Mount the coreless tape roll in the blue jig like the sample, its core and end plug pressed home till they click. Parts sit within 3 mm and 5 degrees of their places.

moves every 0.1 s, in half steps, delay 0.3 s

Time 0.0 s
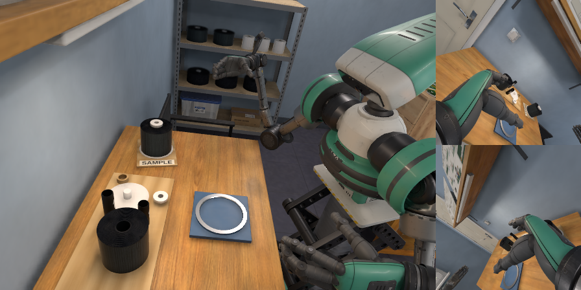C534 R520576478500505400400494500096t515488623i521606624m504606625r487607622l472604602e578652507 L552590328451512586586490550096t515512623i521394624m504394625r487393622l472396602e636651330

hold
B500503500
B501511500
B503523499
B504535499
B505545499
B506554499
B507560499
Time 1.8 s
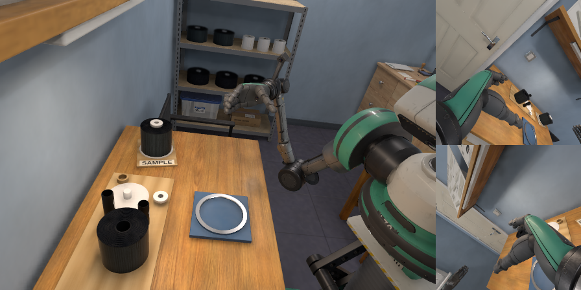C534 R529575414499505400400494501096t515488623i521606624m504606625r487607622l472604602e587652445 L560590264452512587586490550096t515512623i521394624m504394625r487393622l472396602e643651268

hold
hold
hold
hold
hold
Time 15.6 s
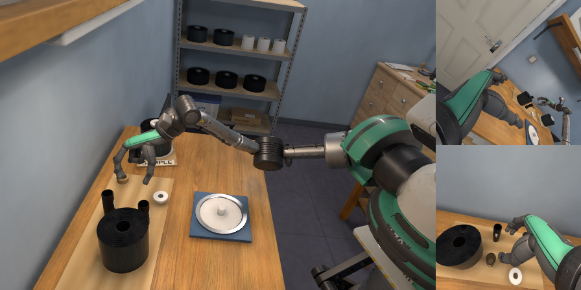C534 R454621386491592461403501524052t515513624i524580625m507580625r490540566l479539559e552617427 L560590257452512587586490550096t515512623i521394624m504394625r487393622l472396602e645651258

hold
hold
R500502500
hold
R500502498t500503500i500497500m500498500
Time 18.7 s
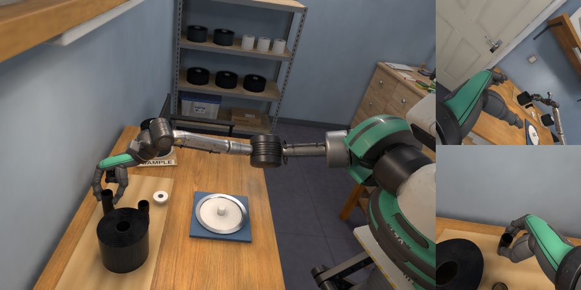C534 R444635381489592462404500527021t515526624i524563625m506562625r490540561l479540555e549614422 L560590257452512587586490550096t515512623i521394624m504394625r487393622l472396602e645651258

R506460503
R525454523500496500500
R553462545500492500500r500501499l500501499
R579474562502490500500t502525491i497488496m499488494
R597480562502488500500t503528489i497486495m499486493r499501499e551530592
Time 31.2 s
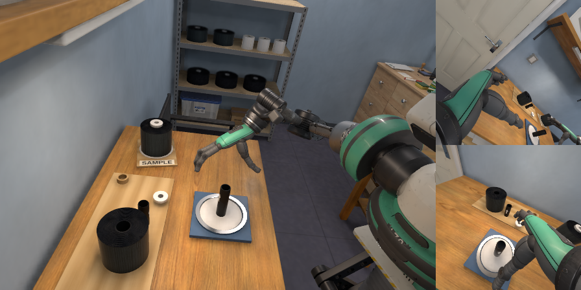C534 R519617394505593464401502490096t514464606i521629607m504629609r487627607l469620589e590613470 L560590257452512587586490550096t515512623i521394624m504394625r487393622l472396602e645651258

R463478477498508500500t500503502i500499501m500499500r500498502e458468490
R445490467498510500500t500507504i500496502m500498501r500499501e439504468
R428498457498514500500t500502501i500499500m500500501e422528444
R416506449496518503500t500507504i500495503m500497502e418540428
R412508443494522503500t500498499i500500501m500500501e421536420
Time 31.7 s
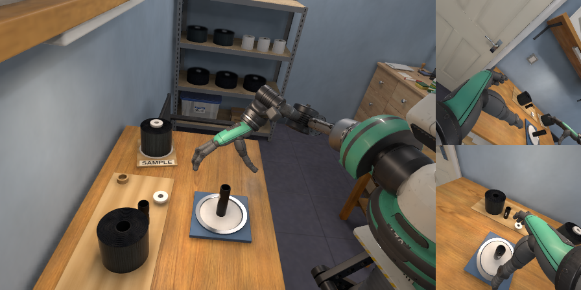C534 R516614392504593464400502493096t515468611i521626611m504625613r487625610l471620589e586608470 L561590257452512587586490550096t515512623i521394624m504394625r487393622l472396602e645651258

R411512441494524503500t500503502m500498501e428530419
R412512443496526503500t500510505i500496502m500496501e437520420
R410514444496526503500t500497499i500501500m500501500e445514421
R410516444494524503500t500495497i500501500m500502500e451508420
R410520444494524503500m500503499e457504419
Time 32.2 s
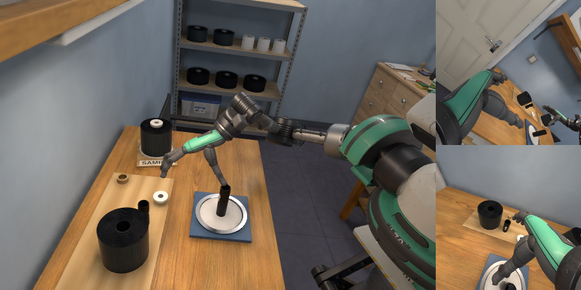C534 R493615379497592461401502511096t515473614i521623613m504623614r487625610l471620589e563616449 L560590257452512587586490550096t515512623i521394624m504394625r487393622l472396602e645651258

R416520447497522505500e464500424
R425520452497518505500e468496430
R440522462496514503500
R460522473496510503500
R478516487
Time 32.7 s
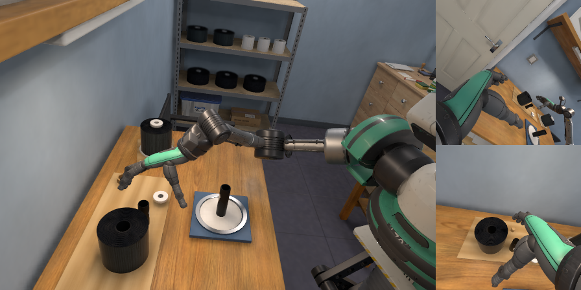C534 R472619366489591460404501528096t515470613i521623613m504624614r487625610l471620589e553616433 L560590257452512587586490550096t515512623i521394624m504394625r487393622l472396602e645651258

hold
R498502500
hold
hold
R496512486t500502501i500495503m500497502r500496503l501497503
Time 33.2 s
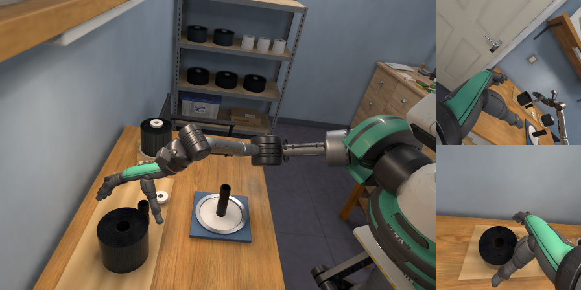C534 R463623361485590459406500535096t515470612i521623613m504624614r487625610l471620589e550616425 L560590257452512587586490550096t515512623i521394624m504394625r487393622l472396602e645651258

R491524475t500504503i500494505m500495504r500494504l501495505
R490532473i500494504m500495504
R493532481i500495504m500495504r500495504l500495504
R496532488i500493504m500495503r500495503l500495504
R499530494t500501501m500495504r500495503l500495504
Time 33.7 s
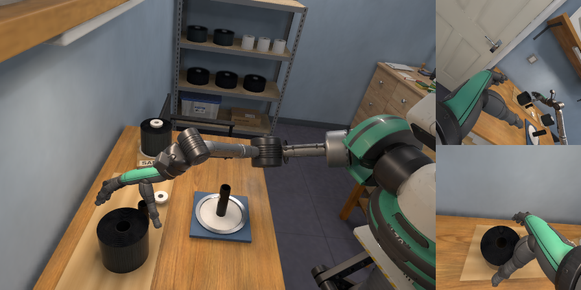C534 R462626358485590459406500535096t515472613i521620615m504622615r487621612l472618591e550616423 L560590257452512587586490550096t515512623i521394624m504394625r487393622l472396602e645651258

R499522496t500503502i500493504m500495504r500495503l500495504
R500516500t500505502i500495503m500495503r500496503l500495504
Rt500506503i499500500m500494503r500496503l500495504
Ri499500500m500494503r500495503l500495503
Rt500499500i500501499m500494502r500494502l500495503
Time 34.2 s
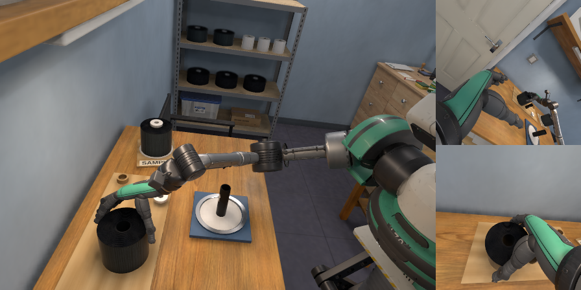C534 R460633355484590459406500535096t515476617i521612621m504614622r488613618l472609599e551619421 L560590257452512587586490550096t515512623i521394624m504394625r487393622l472396602e645651258

Rm500494501r500494501
Rm500495501r500495501l500499501
Rt500502501i500498501m500499500l500499501
Rt500514505i499493503m500498501
Rt500525507i499487504m500495501r500499500
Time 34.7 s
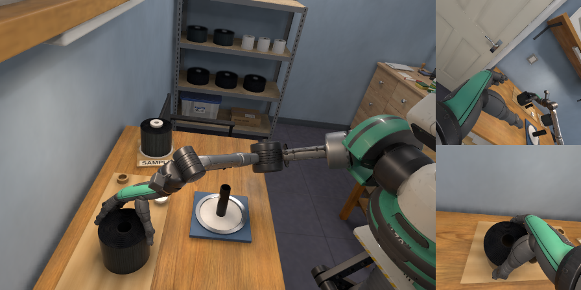C534 R461634355485590459406500535096t516478618i521612621m504605625r488604621l472603603e551619421 L560590257452512587586490550096t515512623i521394624m504394625r487393622l472396602e645651258

Rt499530506i499484504m500491501
Rt499525504i500482505m500488501r500496501
Rt498523503m500486501r500494501
R500492498t497521503i500482505
R502476498i500481505
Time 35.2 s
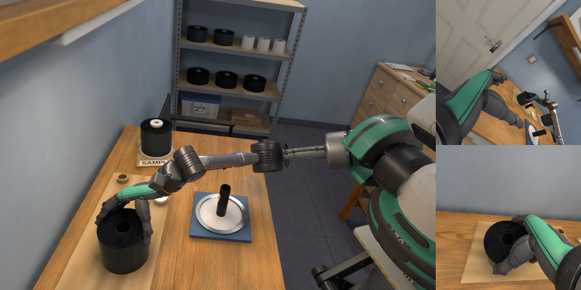C534 R461634355485590459406500535096t517487622i521611621m504607625r487604621l472602604e551619421 L561590257452512587586490550096t515512623i521394624m504394625r487393622l472396602e645651258

R514454498500496500500
R534438497500494500500e497490506
R557432500500490500500t496520502m501485501r501493501
R575434506500486500500
R585438515500484500500
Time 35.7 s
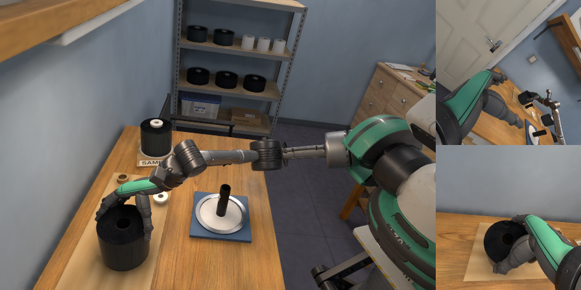C534 R462629355486590459406500534096t517487622i521611621m504608625r487604621l472602604e550617421 L560590257452512587586490550096t515512623i521394624m504394625r487393622l472396602e645651258

R592444522500484500500
R591448530500482500500t495518502e519500548
R590452538502482500500
R587454545502480498500
R586458551500480498500
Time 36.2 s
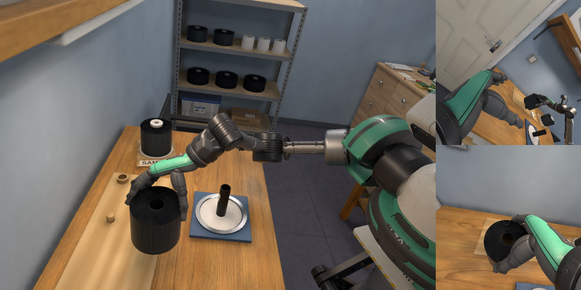C534 R482613357490590457403499523096t517488622i521612621m504609625r487605621l472602604e552616430 L560590257452512587586490549096t515512623i521394624m504394625r487393622l472396602e645651258

R582460557500482498500
R581464564500482500500t495518502i500480506m500483502r501491502e541494563
R576470572502482500500e549496566
R571478579502482498500
R559488581500486498500t495517502i499478507
